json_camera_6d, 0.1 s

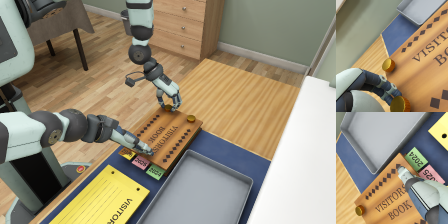R -55 34 623, 70 -46 55, 22 87 45, 25, tips 47 87 62, 22 121 81, 4 129 86, -15 121 82. L -1 -18 790, -1 74 68, -94 -24 25, 21, tips 12 -24 104, 20 -58 105, 5 -57 105, -8 -34 54. Base. Camera 595, 1 -73 -68
{"right": {"position": [-0.055, 0.034, 0.623], "rotation": [0.685, 0.194, -0.702, 0.217, 0.866, 0.451], "gripper": 0.025, "thumb": [0.047, 0.087, 0.062], "index": [0.022, 0.121, 0.081], "middle": [0.004, 0.129, 0.086], "ring": [-0.015, 0.121, 0.082]}, "left": {"position": [-0.001, -0.018, 0.790], "rotation": [-0.351, 0.631, -0.692, -0.936, -0.243, 0.254], "gripper": 0.021, "thumb": [0.012, -0.024, 0.104], "index": [0.020, -0.058, 0.105], "middle": [0.005, -0.057, 0.105], "ring": [-0.008, -0.034, 0.054]}, "base": [0.000, 0.000, 0.000]}

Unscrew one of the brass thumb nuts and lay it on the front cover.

{"right": {"position": [-0.056, 0.037, 0.625], "rotation": [0.689, 0.200, -0.697, 0.213, 0.863, 0.458], "gripper": 0.028, "thumb": [0.047, 0.087, 0.062], "index": [0.022, 0.122, 0.080], "middle": [0.000, 0.133, 0.080], "ring": [-0.015, 0.121, 0.082]}, "left": {"position": [-0.001, -0.018, 0.790], "rotation": [-0.213, 0.656, -0.724, -0.977, -0.156, 0.146], "gripper": 0.006, "thumb": [0.013, -0.034, 0.102], "index": [0.019, -0.051, 0.104], "middle": [0.005, -0.052, 0.104], "ring": [-0.008, -0.034, 0.052]}, "base": [0.000, 0.000, 0.000]}
